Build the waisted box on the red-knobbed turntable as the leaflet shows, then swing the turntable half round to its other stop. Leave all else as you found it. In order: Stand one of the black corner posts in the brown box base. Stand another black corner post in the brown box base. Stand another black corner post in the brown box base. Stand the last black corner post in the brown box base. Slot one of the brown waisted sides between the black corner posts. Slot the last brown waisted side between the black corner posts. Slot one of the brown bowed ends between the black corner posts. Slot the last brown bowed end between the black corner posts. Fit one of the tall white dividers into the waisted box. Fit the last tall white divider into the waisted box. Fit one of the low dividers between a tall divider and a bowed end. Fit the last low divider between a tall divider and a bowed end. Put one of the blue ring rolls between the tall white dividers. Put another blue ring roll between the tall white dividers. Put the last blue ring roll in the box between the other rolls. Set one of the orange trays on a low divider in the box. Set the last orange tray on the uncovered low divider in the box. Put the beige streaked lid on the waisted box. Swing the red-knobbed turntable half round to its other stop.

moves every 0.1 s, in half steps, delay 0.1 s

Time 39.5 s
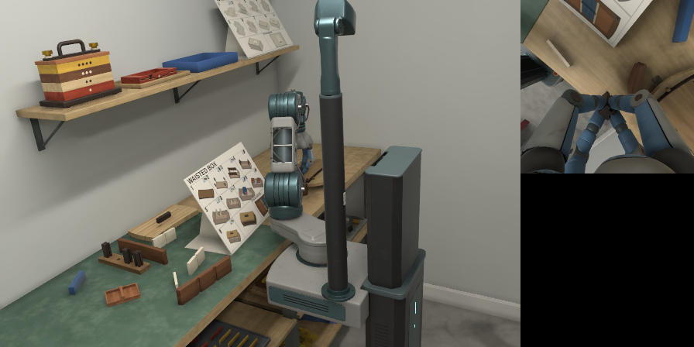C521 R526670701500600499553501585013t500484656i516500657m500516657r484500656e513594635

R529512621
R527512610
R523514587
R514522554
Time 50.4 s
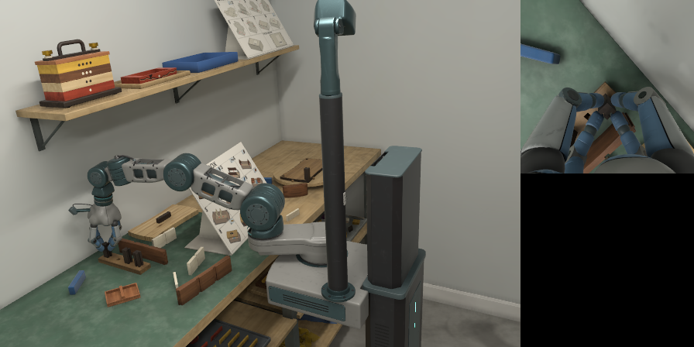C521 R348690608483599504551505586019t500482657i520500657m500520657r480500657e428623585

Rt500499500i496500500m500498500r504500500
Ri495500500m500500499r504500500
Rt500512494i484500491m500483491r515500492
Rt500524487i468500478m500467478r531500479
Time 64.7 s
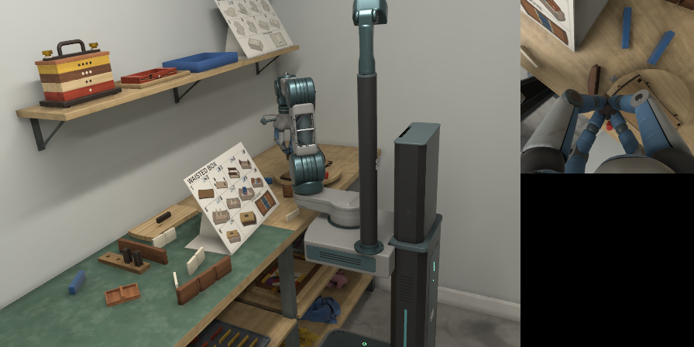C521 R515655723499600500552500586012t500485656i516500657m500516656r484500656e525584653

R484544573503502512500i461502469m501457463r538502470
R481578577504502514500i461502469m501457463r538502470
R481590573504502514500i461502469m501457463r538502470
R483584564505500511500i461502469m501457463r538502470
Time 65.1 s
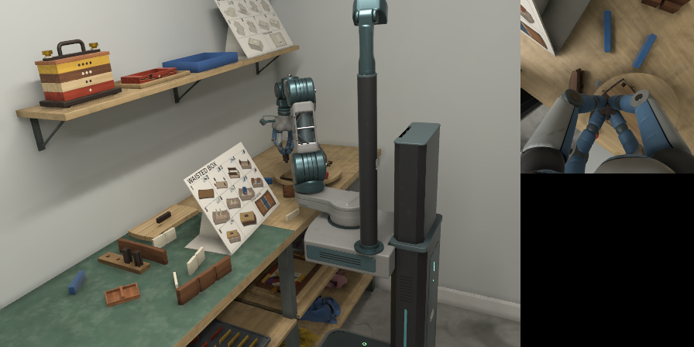C521 R511666738491600502553503585012t500485656i516500657m500516656r484500656e527588669

R489568544505500509500i461502469m501457463r538502470
R493550523i461502469m501457463r538502470
R498526508i461502469m501457463r538502470
R499510503501500502500t500529479i461502469m501457463r538502470
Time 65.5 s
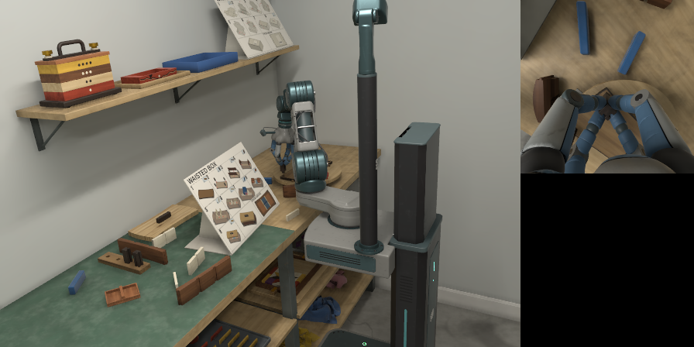C521 R509679746487599504553504585012t500485656i516500657m500516656r484500656e527591677

Ri461502469m501457463r538502470
Ri461502469r538502470
Rt500529480i461502470m501457463r538502471
Ri461502470m501457463r538502471
R502504499502500499500i461502469r538502470
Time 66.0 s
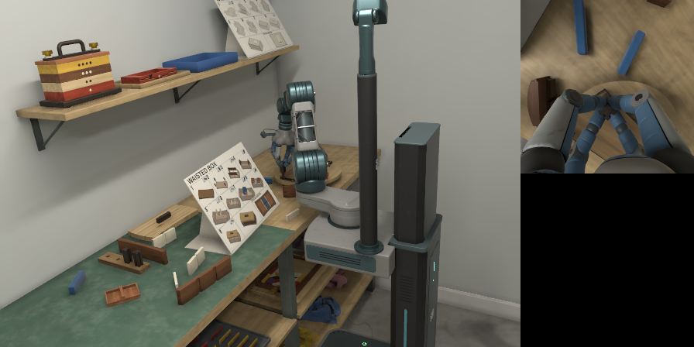C521 R509679746486599504553504585012t500485656i516500657m500516656r484500656e527591677

R502508499502500496500i461502469r538502470
R499510498i461502469r538502470
R497510499i461502470m501457463r538502471
R500510500i461502470m501457463r538502471
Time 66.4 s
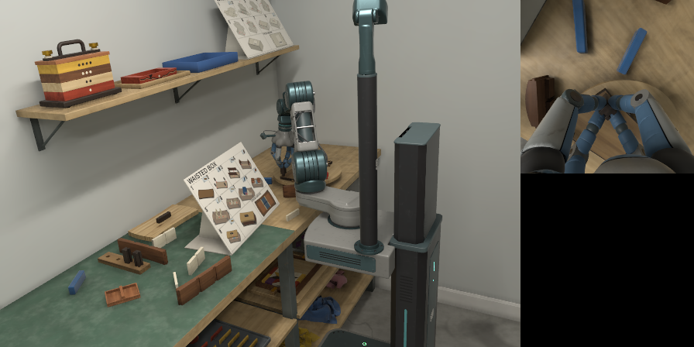C521 R509681746488599505553502585012t500485656i516500657m500516656r484500656e526591676

R500508500i461502469m501457462r538502470
R500508500i461502469m501457462r538502470
R500510500i461502469m501457462r538502470
R500510500i461502470m501457463r538502471
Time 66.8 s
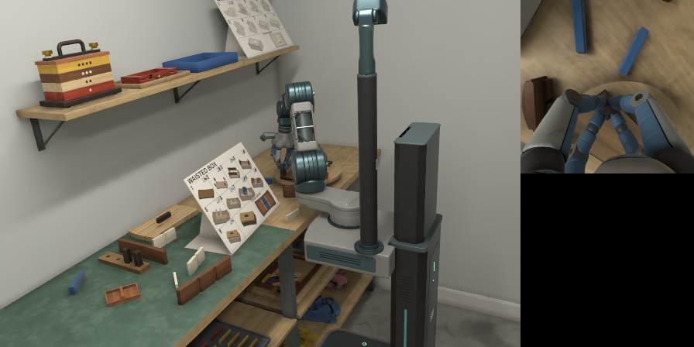C521 R509683746488599505553502585012t500485656i516500657m500516656r484500656e526592677

R500508500i461502470m501457463r538502471
Ri461502470m501457463r538502471
Ri461502470m501457463r538502471
R500500500i461502470m501457463r538502471
Ri461502470r538502471
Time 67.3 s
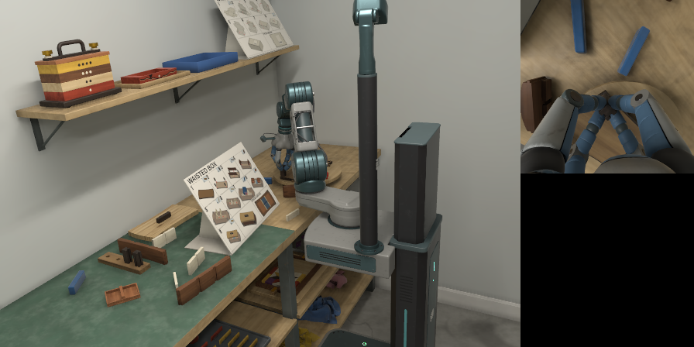C521 R509683746488599505553502585012t500485656i516500657m500516656r484500656e526592677

Ri461502469m501457462r538502470
Ri461502469m501457462r538502470
Ri461502470r538502471
Ri461502470r538502471
Rt500519489i474502484m501471480r525502485
Rt500503499i495500498m500495498r505500498
Rt500498500i502500500m500502500r498500500
Rt500497500i503500500m500503500r496500500
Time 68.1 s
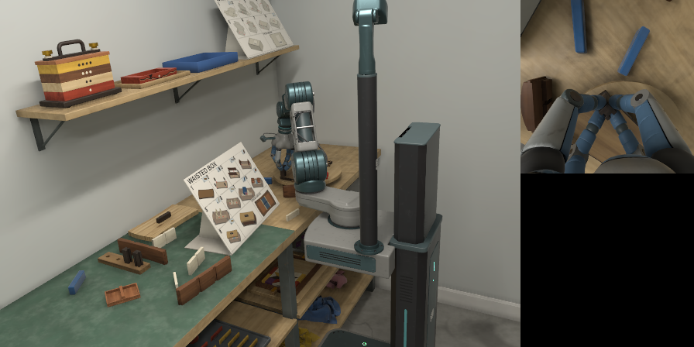C521 R509683746488599505553502585016t500483657i518500657m500518657r482500657e526592677

Ri502500499
hold
Rt500499500
Ri502500500m500501500
R500494500t500498500m500502500r499500500
R500476500t500498501i503500501m500502501r498500501
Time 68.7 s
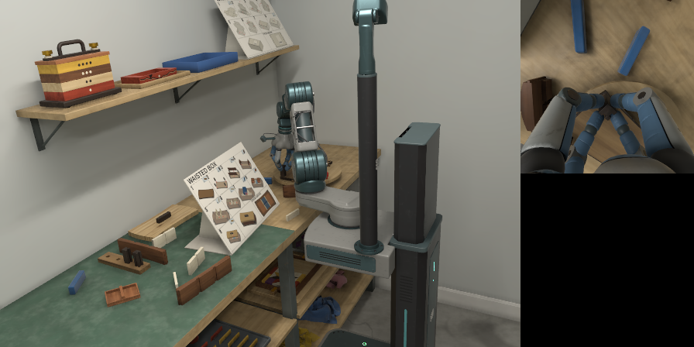C521 R509684746488599505553502585021t500480656i520500657m500520657r479500657e526592677

R496456490t500497501i503500501m500503501r497500501
R487436468t500497501
R476428442
R471428417r499500500
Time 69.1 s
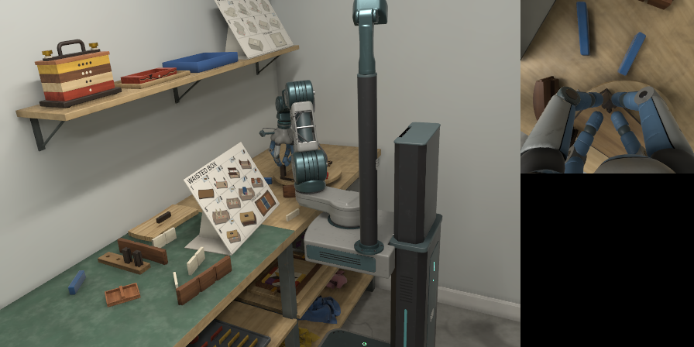C521 R507673742488599505553502585027t500477657i523500657m500523657r477500658e526588668

R469434404497500499500
R470446394
R472458388
R473470383
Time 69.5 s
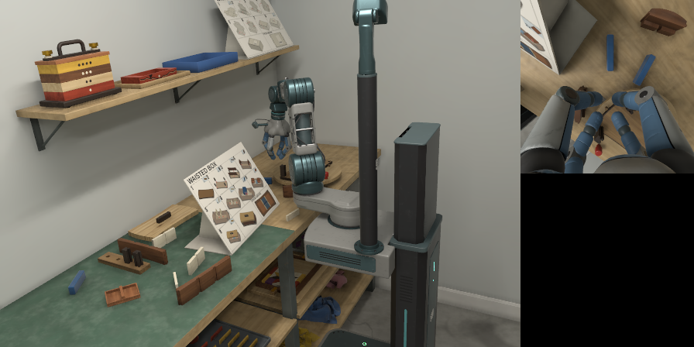C521 R500660721488599505553502585028t500476657i523500657m500523658r476500658e524583646

R475480379
R479490377496500500500
R481496376
R479498377
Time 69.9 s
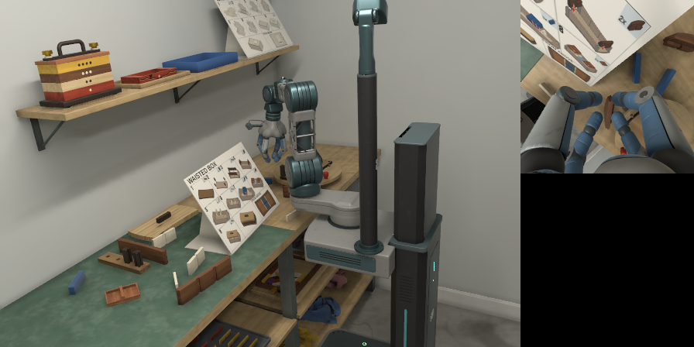C521 R495657696488599504553503585028t500476657i523500657m500523658r476500658e525584622

R476500376496500498500
R472502377
R467502380
R462500380
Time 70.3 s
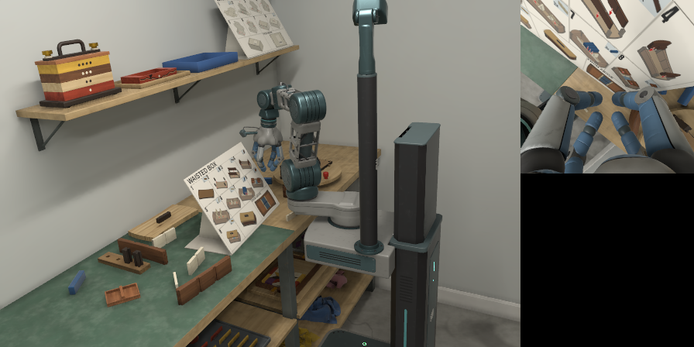C521 R490656670488599504553503585028t500476657i523500657m500523658r476500658e530589602

R457500383
R452500386496498500500
R448502389
R442502390497500499500
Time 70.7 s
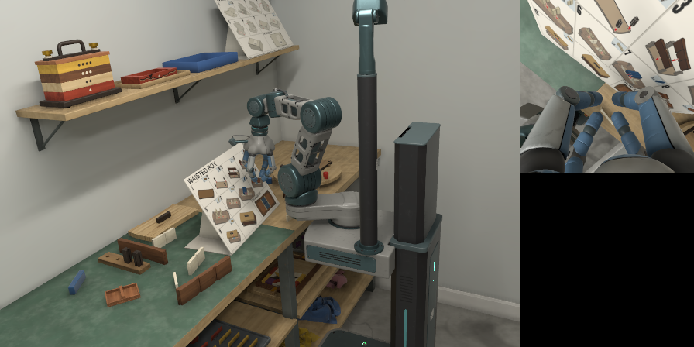C521 R479656643489599502552504585028t500476657i523500657m500523658r476500658e539590592

R437500393
R430500397
R427500399498500501500
R423500401
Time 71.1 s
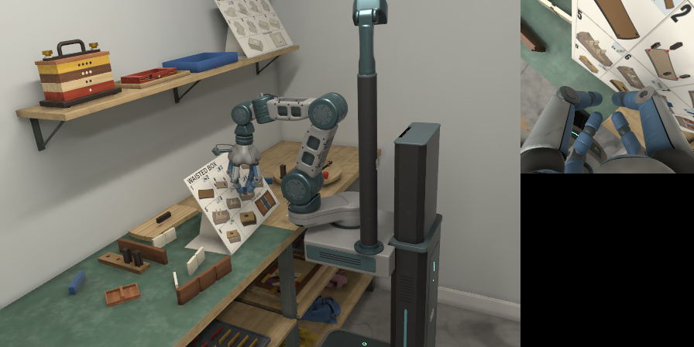C521 R467656623490599502553504585028t500476657i523500657m500523658r476500658e539586595

R418500407
R414502412497498502500
R406504419
R401510429
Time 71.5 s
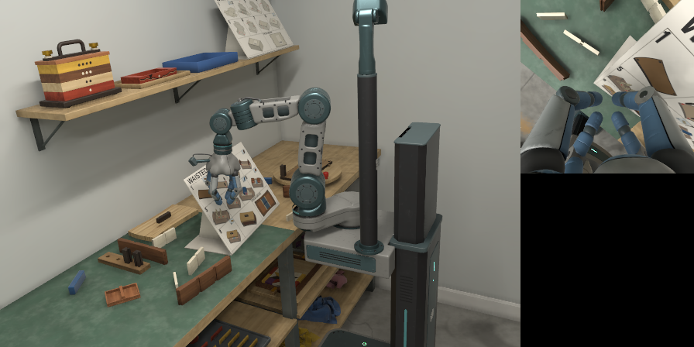C521 R449657603490599501553505585028t500476657i523500657m500523658r476500658e525583596

R395516440498500501500
R390522450
R384526463497500502500
R382532479
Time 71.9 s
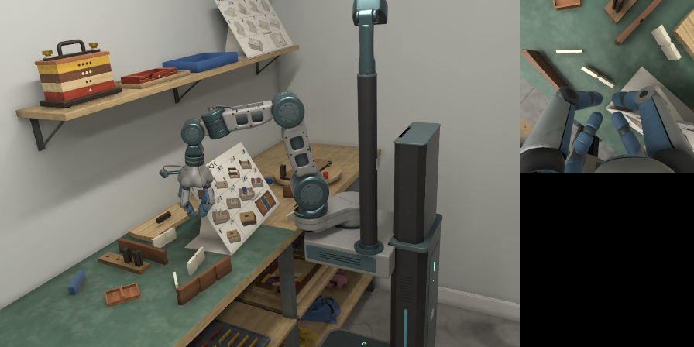C521 R427660590490600500553505585028t500476657i523500657m500523658r476500658e502587595

R380538491
R382542502
R386542509
R396540514497500502500
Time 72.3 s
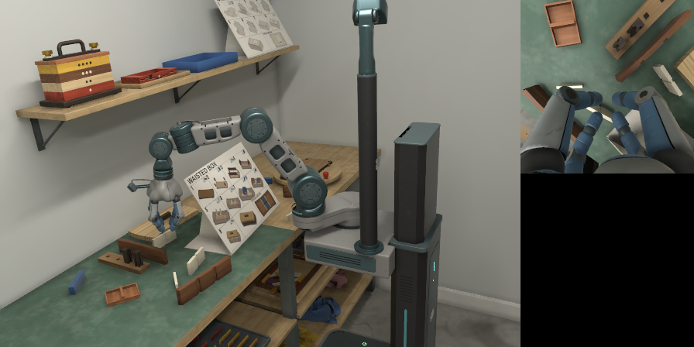C521 R403669587491600500553505585028t500476657i523500657m500523658r476500658e478600595

R412534514
R436524514
R457514510
hold
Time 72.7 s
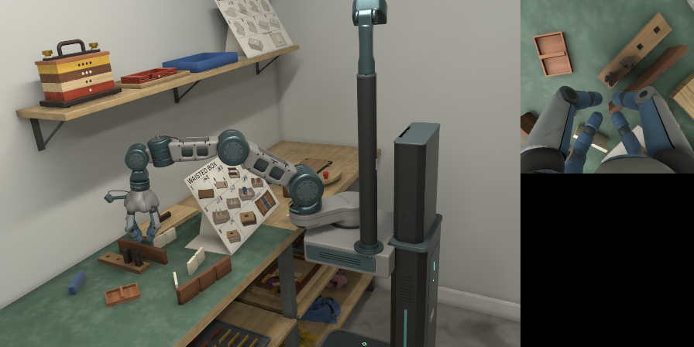C521 R387675589491600499553506585028t500476657i523500657m500523658r476500658e464615599

hold
hold
hold
hold
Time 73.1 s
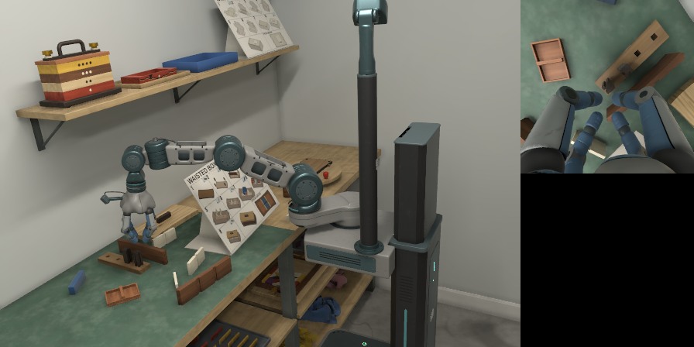C521 R385675589490599498553507585028t500476657i523500657m500523658r476500658e463615599

hold
R486520499500498500500
R470542497500496500500
R470554497500496500500
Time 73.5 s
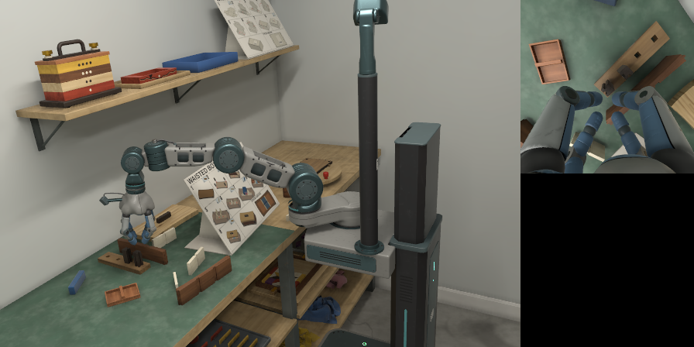C521 R382679589490599498552507585028t500476657i523500657m500523658r476500658e460621599

R482554497
R495544499501498502500
R499538498t500505500i495500500m500495500r505500500
R500522500
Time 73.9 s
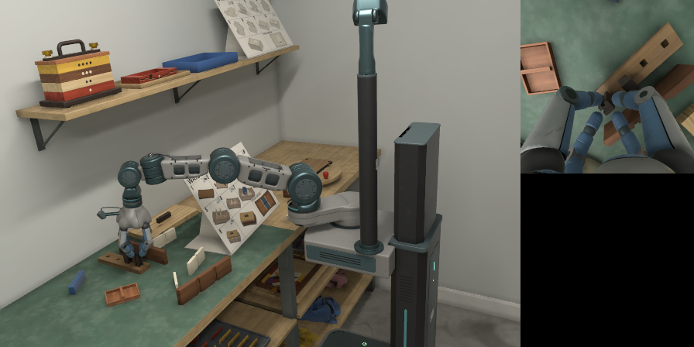C521 R380690589490599499550506586026t500477658i523500658m500522658r477500658e458625599

Rt500505500i495500500m500495500r505500500
Rt500505500i495500500m500495500r505500500
Rt500505500i495500500m500495500r505500500
Rt500505497i492500496m500491496r508500496
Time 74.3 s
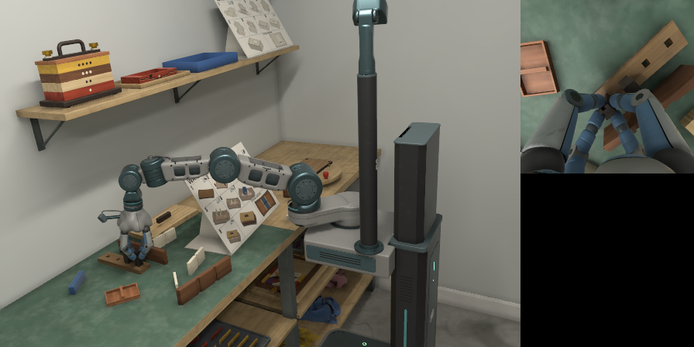C521 R380690589489599499550507586017t500482658i518500658m500518659r482500658e458625599

Rt500517490i474500484m500474484r526500484
Rt500527482i461500470m500460469r539500470
R500496500t500529480i458500465m500457464r542500465
R500484500
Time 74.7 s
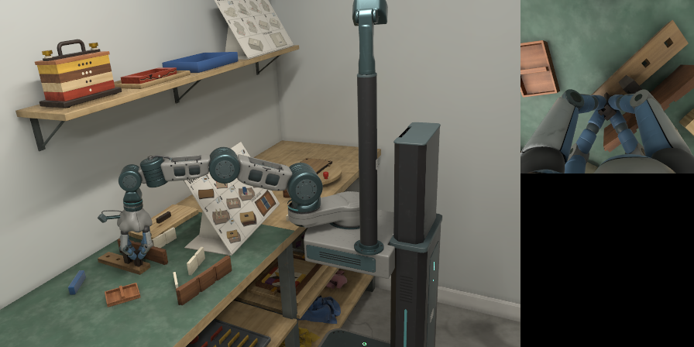C521 R380690589490599499550506586013t500485656i516500657m500516657r484500657e458625599

R503470498
R525458494499504498500
R552448489499508498500
R581440483500512500500e578396471
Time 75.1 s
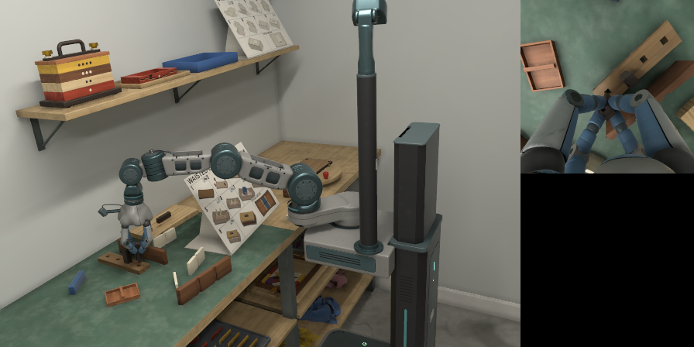C521 R387681587490599498554507584013t500485656i516500657m500516657r484500657e463616598

R601438478500516500500
R610438477501518497500
R610440484500518496500
R611442493500518496500
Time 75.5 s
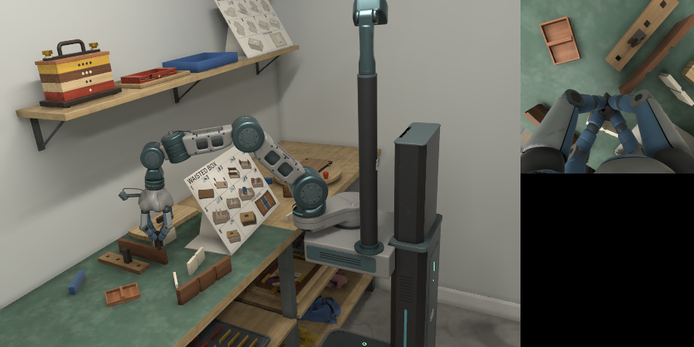C521 R406669583490599499563507578013t500485656i516500657m500516657r484500657e485596592

R614446503501520497500
R615454519501520497500
R613462536500522496500
R608470554500522496500
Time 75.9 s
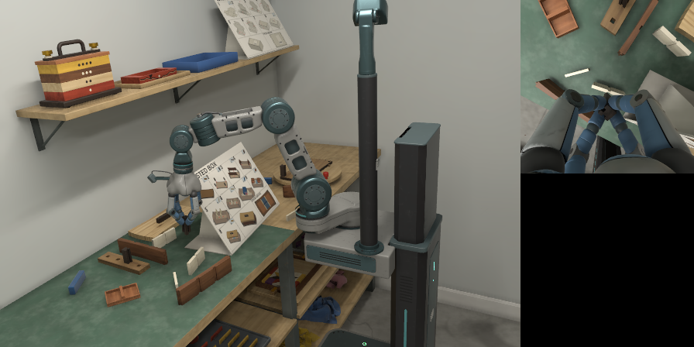C521 R430660587490600500573507568013t500485656i516500657m500516657r484500657e508585592

R602478567500522496500
R596488580500520496500
R590494590502520496500
R584498596502520496500e567502494
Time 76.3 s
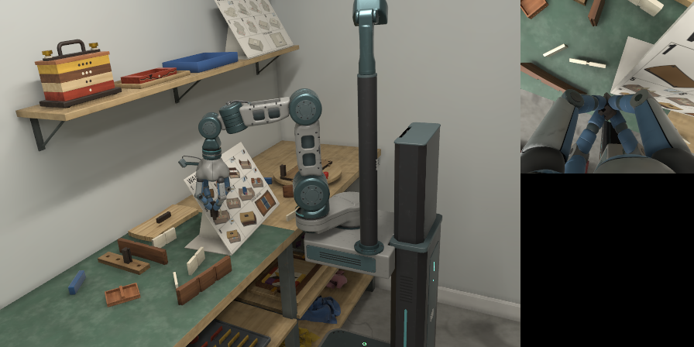C521 R451657602491600501583507556013t500485656i516500657m500516657r484500657e528583594

R583498597501520497500
R582498595501520497500
R581498598501520497500
R580500601501520497500
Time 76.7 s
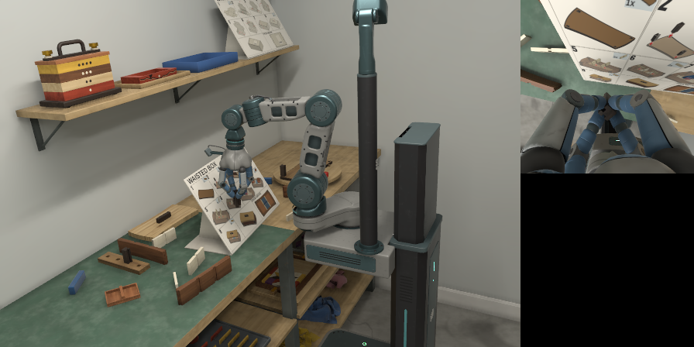C521 R469656622492600502590507543013t500485656i516500657m500516657r484500657e539586591

R579500602501520497500
R577498603501520497500t500527481m500457463
R577498603500520496500
R577498603501520497500
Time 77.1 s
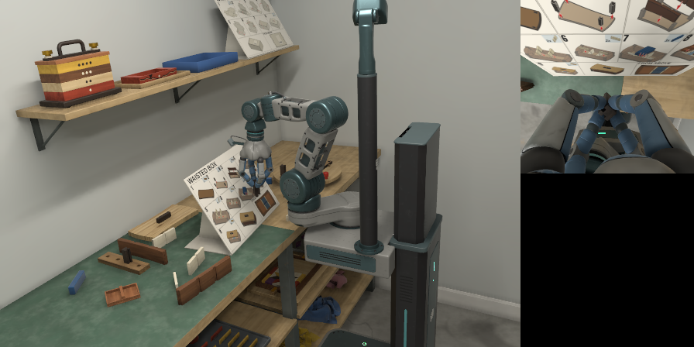C521 R485657643493600503595506530012t500485656i516500657m500516657r484500657e537590587

R575498604501520497500
R575498607501520497500
R573498608501520497500
R573498608502520499500
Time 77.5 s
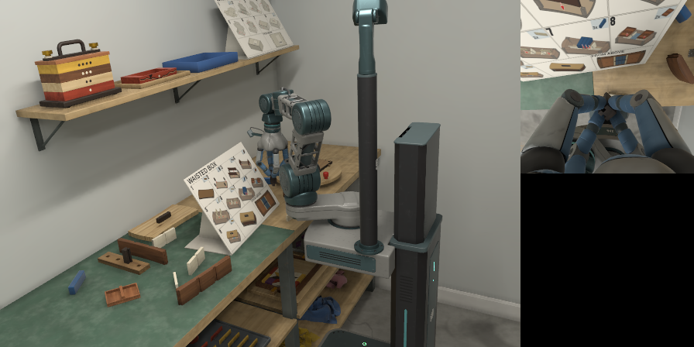C521 R500657664494600504599505516012t500485656i516500657m500516657r484500657e525590593

R572498606503520498500
R570498607502520499500
R568498608502520499500
R569498610502520499500t500527482
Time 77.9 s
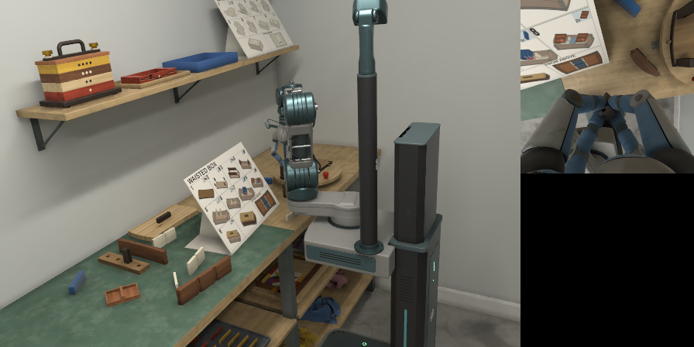C521 R515656687495600505600505502012t500485656i516500657m500516657r484500657e520586612

R567500607502520499500
R566504608502520499500
R564508609502520499500
R562510610502520499500
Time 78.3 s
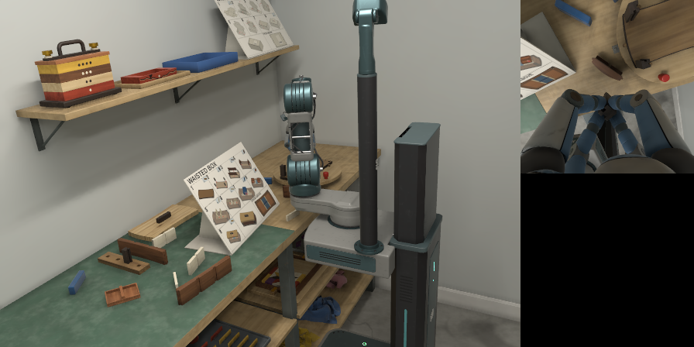C521 R529657709496600505599505487012t500485656i516500657m500516657r484500657e524583635

R561514611503520498500
R558520610504518500500
R555524609503518501500
R555526609503520501500
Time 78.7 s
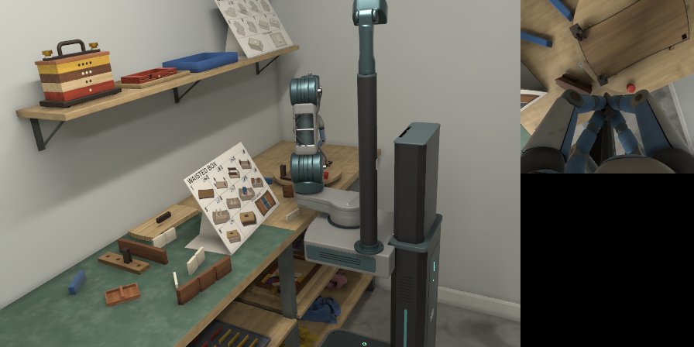C521 R542661732497600507596505473012t500485656i516500657m500516657r484500657e531584658

R553530610503520501500
R551534610503518501500
R551536610503518501500t500526483i458501465m500457462r541501466
R549538611504518500500
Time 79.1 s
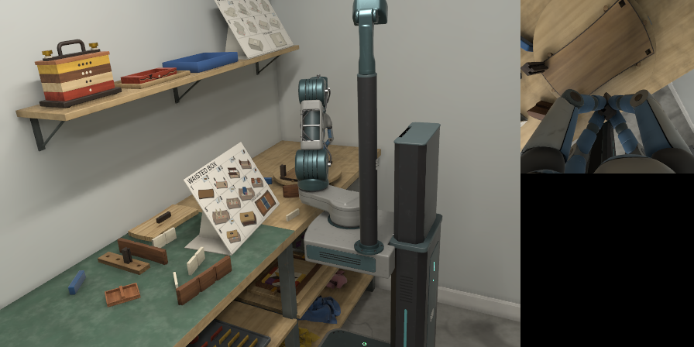C521 R554668755498600507592505460012t500485656i516500657m500516657r484500657e541591680

R548536609504518500500
R544534599503518501500
R539530586503516501500
R525528560503510501500
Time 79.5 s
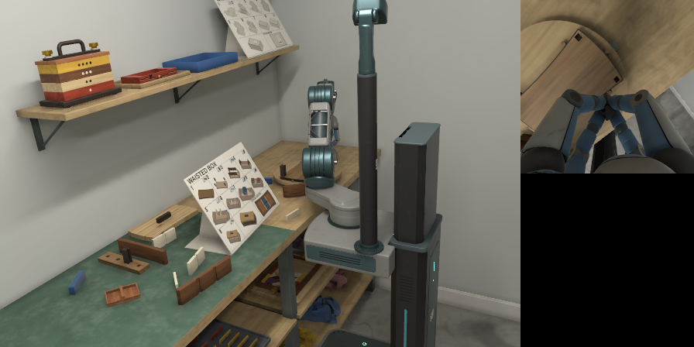C521 R564675775499600508586505449012t500485656i516500657m500516657r484500657e550603700

R511526533
R502516515503502501500
R500506504
hold
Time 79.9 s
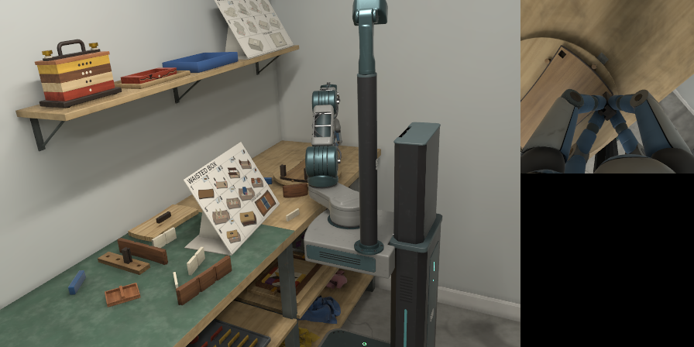C521 R565679780499600509585506447012t500485656i516500657m500516657r484500657e553607704

hold
hold
R498502501499500498500
R498504501495500496500
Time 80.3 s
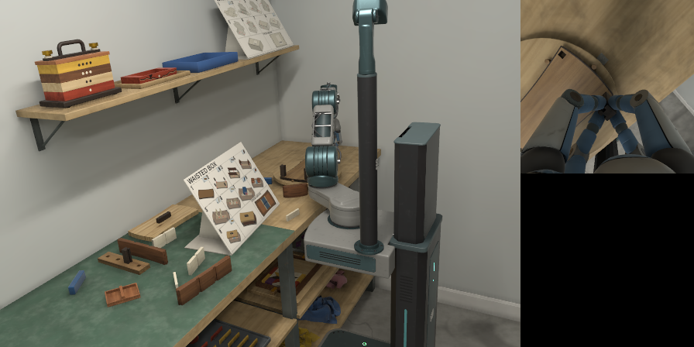C521 R565679780499600509585506447012t500485656i516500657m500516657r484500657e552607704

R496506500491498494500
R497506502489498493500
R497506499491500494500
R497508499
